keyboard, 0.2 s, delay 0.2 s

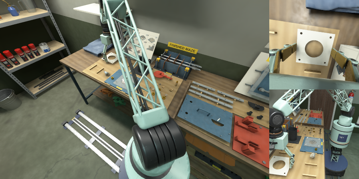R -243 651 1046, 0 100 0, 55 0 83, 155. Base. Camera 678, 0 74 67, 100 0 0

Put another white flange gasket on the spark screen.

> d2 r16 s4 x7
